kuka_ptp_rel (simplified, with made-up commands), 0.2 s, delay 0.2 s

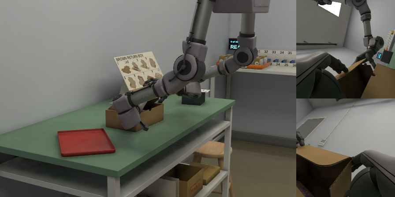R joints -3 11 71 127 -56 -117, 454 -119 970, 57 64 -51, 40 32 86, 96, tips 15 -11 123, 26 106 124, 5 105 125, -11 40 66, -27 38 59. L joints 1 11 64 117 -80 -148, 404 96 965, 61 -70 -38, 21 60 -77, 96, tips 14 12 123, 25 -94 127, 5 -105 125, -11 -41 66, -27 -37 59. Torso joints 690. Base. Camera -538 1656 1379, 49 -85 -21, -87 -50 0

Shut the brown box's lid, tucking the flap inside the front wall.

R: PTP_REL {A1 0.27, A2 0.05, A3 -0.36, A4 0.13, A5 -0.62, A6 -0.18}
L: PTP_REL {A1 -3.66, A2 -1.75, A3 6.49, A4 -4.20, A5 7.44, A6 -0.36}
L: GRIP(85.4)
L: SET_thumb({thumb_x 0.7, thumb_y -1.6, thumb_z 0.3})
L: SET_index({index_x 0.0, index_y -2.7, index_z -0.7})
